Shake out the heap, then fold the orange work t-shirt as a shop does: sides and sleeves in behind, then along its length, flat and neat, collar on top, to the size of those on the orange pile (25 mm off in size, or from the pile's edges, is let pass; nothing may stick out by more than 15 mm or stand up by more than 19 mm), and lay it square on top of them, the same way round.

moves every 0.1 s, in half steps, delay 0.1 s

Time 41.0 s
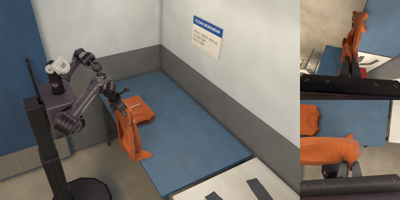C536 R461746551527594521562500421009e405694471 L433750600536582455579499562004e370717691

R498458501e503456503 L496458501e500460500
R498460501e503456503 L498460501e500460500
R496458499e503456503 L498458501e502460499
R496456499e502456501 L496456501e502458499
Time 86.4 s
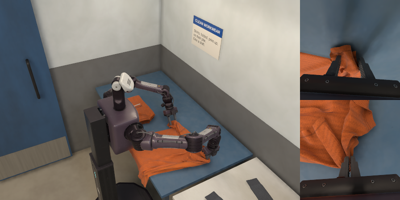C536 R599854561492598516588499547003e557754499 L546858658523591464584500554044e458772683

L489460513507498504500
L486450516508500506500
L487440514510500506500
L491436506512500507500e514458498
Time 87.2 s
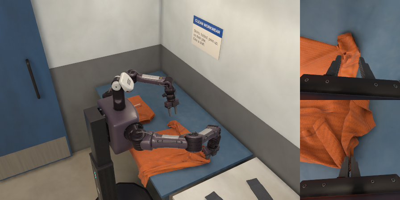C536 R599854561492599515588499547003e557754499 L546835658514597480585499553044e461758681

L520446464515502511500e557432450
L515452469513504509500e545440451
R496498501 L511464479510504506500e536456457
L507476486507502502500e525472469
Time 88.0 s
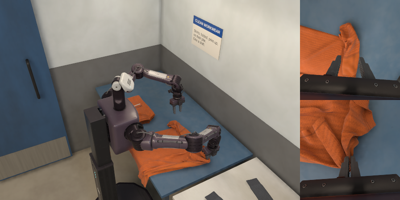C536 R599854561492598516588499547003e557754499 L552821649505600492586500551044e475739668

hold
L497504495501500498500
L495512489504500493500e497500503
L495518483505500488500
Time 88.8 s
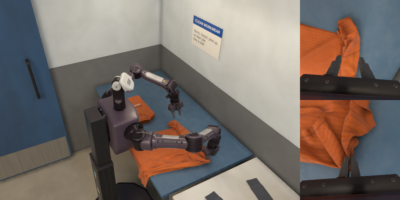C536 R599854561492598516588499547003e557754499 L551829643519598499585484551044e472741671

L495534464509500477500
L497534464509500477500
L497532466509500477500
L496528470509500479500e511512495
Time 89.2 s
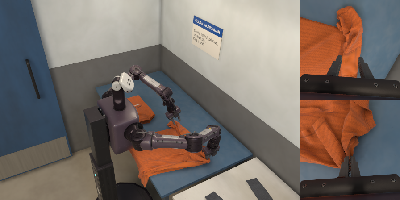C536 R599854561492598516588499547003e557754499 L551836635535593506580467549041e471745673

L495526472508500483500
L496518478505500486500
L495512487502500491500
L497504495501500496500
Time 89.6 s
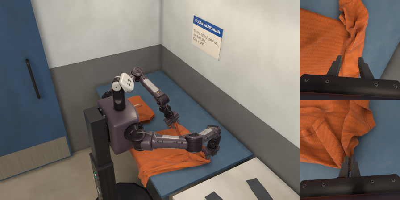C536 R599854561492598516588499547003e557755499 L551842629546588511576455547041e473748672

hold
hold
L500502500502500499500
L500506500505498497500
L502510499507498496500
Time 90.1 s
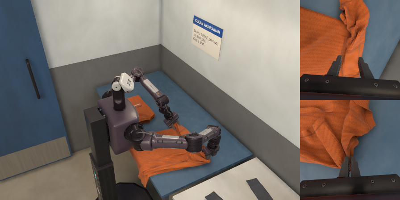C536 R599854561492598516588499547003e557755499 L551842629547587512575453547041e474749672

L504514499511500495500
L506518498513500493500
L508518498514498492500
L507518496514498492500
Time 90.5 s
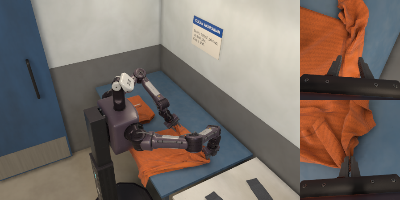C536 R599854561492598516588499547003e557755499 L552845629550585518573448544041e478750669

L507518496514498492500
L506520498513500493500
L504520499511500493500
L502520499507500494500
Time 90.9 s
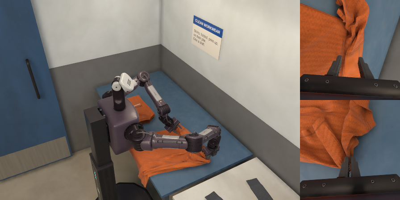C536 R599854561492598516588499547003e557755499 L555850628555579528569438538041e485754663

L501522502e512510489
L503518503
L507512504500500500500
L513506509
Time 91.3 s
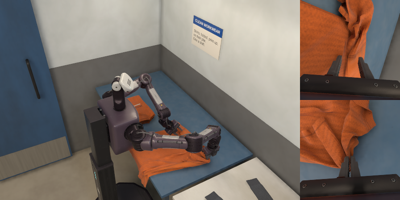C536 R599854561492598516588499547003e557755499 L556855628557577530567436536041e487756661

L517502510
L518500512
L515498511
L510500508
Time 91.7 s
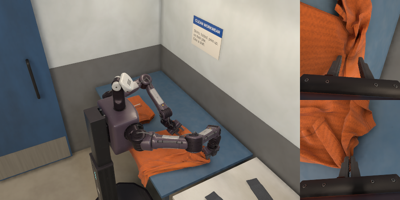C536 R599854561492598516588499547003e557755499 L560856630557577531568436536041e488757661

L505500505
hold
hold
hold
hold
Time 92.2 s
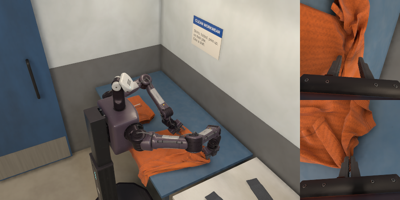C536 R599854561492598516588499547003e557755499 L561856631556577530568436536041e488757661

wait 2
L496498499
L491498498
L486498495
L481498492
L481496490
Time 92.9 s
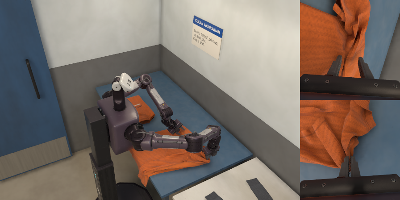C536 R599854561492598516588499547003e557755499 L560856631557577530568436536041e487757661

L483494492499500502500
L489492497494500510500
L498488501490500517500
L502484501489500520500e498484501
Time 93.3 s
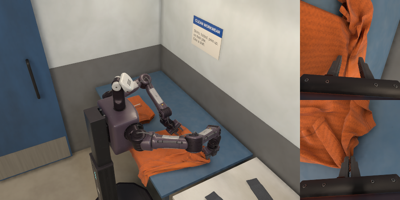C536 R599854561492598516588499547003e557755499 L557855629554579529570439537041e487756662

L501484504490500519500
L503484503490500519500
L501486502490500519500
L501492502490500519500
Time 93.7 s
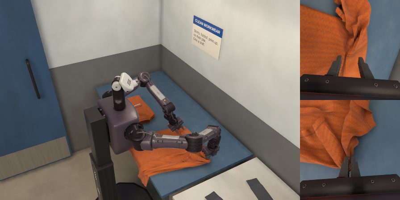C536 R599854561492598516588499547003e557754499 L558852629541588522578453542041e486753662

L502498501488500518500
L501502504488500518500
L501502504490500519500
L501502502492500517500
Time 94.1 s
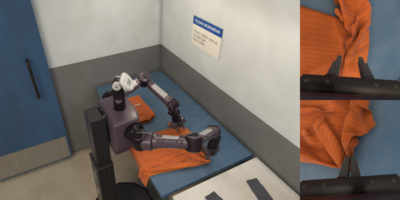C536 R599854561492598516588499547003e557754499 L559851630530594515583466545041e487753661

L500500500493500514500
L498500501495500512500
L499498502496500507500
L499498502
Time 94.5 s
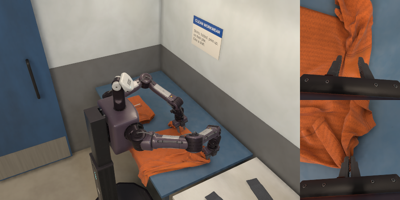C536 R599854561492598516588499547003e557754499 L560852630518598510586480546041e489754659

hold
hold
L498500501499500502497
L501504502496500507493
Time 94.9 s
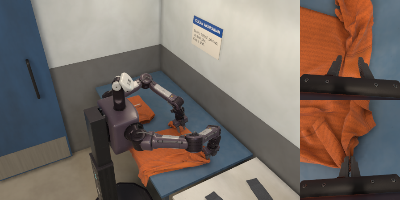C536 R599854561492598516588499547003e557754499 L560852630516598508587482547041e489755658

L501508504495500512500
L501512504495500512492
L501516502496500507500
L498518501497500505500
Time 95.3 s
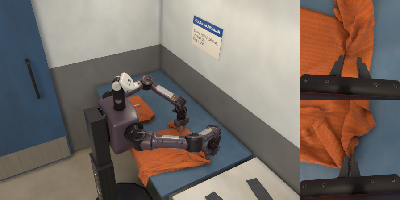C536 R599854561492598516588499547003e557754499 L561854631508600505588491547033e492756655

L496518501
L496516501
L498510501
L498506501
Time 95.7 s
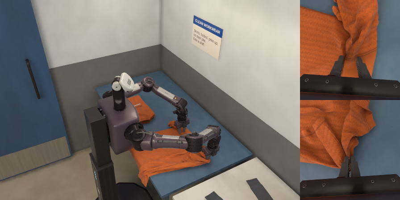C536 R599854561492598516588499547003e557754499 L561858631506600503588494547033e493759654

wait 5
L496500501
hold
hold
L496498501
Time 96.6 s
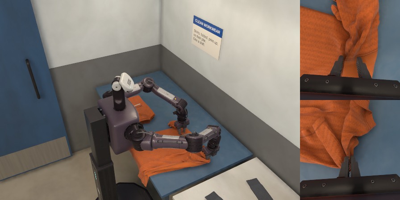C536 R599854561492598516588499547003e557754499 L561859631506600503588493547033e493760654

hold
hold
L496498501500500500493
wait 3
L498498501499500498497
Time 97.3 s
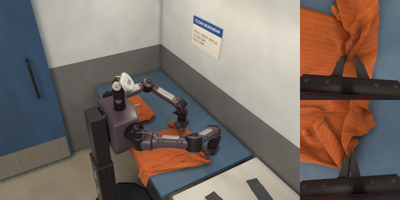C536 R599854561492598516588499547003e557754499 L560859631506600503588493547026e493760654

L496498499
L493498498500500500494
L494500500
L494500500500500500496
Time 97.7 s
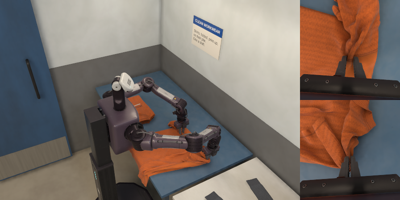C536 R599854561492598516588499547003e557754499 L560859631506600503588493547017e492760654

L491500498
L491498498500500500496
L494498500e504496493
L494498500
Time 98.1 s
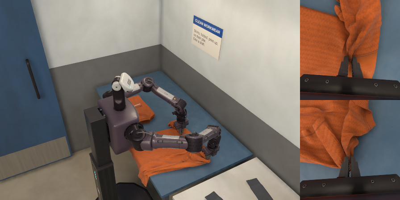C536 R599854561492598516588499547003e557754499 L559859630506600503588493547008e492760655

L493498498
L493500498500500500495
L491500496
L489500497
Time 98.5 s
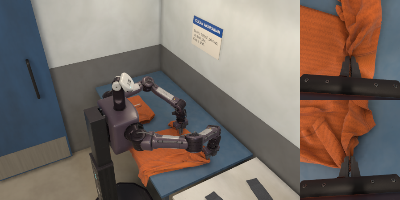C536 R599854561492598516588499547003e557754499 L558859630506600504588493547003e492759655

hold
hold
L496498499500500500490
hold
hold
